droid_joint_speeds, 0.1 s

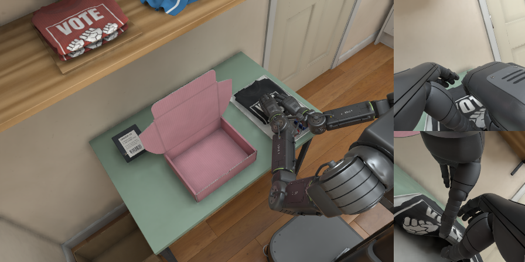R joints 21 29 -67 88 -57 -54 104, 536 -109 844, 67 1 -74, 74 1 67, 57, tips 13 4 105, 18 74 106, 3 74 105, -10 74 102, -23 76 91. L joints 18 6 -49 79 -31 -24 78, 544 -85 870, 40 -50 -77, -87 6 -49, 81, tips 13 11 103, 18 -89 104, 3 -90 105, -11 -90 102, -24 -88 86. Torso joints 822. Base. Camera 23 563 1875, 51 -25 -82, -58 -81 -11

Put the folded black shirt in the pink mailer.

[0.04, -0.03, 0.02, -0.07, 0.02, 0.05, 0.01, 0.37, 0.000, -0.020, 0.000, 0.000, -0.009, 0.000, 0.000, -0.012, 0.000, 0.000, -0.013, 0.000, -0.001, -0.015, 0.000, 0.00, 0.00, 0.00, -0.01, 0.00, 0.00, 0.00, 0.00, 0.000, 0.000, 0.000, 0.000, 0.000, 0.000, 0.000, 0.000, 0.000, 0.000, 0.000, 0.000, 0.000, 0.000, 0.000, 0.000, 0.000, 0.000, 0.00]
